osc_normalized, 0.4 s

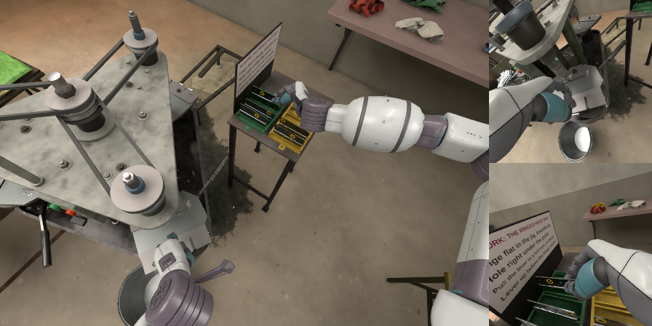R 688 -788 823, 68 -7 -73, -4 -100 6, 0, tips 22 48 152, 30 65 154, 6 65 154. L 630 -135 782, -13 4 -99, -95 29 13, 0, tips 45 -96 117, 40 -136 149, 7 -50 80. Base. Camera 512 -158 1461, 18 -44 -88, -85 -52 8

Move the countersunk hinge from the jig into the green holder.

[0.002, -0.002, -0.031, -0.003, -0.008, -0.013, 1.00, 0.000, 0.000, 0.000, 0.000, 0.000, 0.000, 0.000, 0.000, 0.000, 0.000, 0.000, 0.000, 0.000, 0.000, 0.000, 1.00, 0.000, 0.000, 0.000, 0.000, 0.000, 0.000, 0.000, 0.000, 0.000, 0.000, 0.000, 0.000]
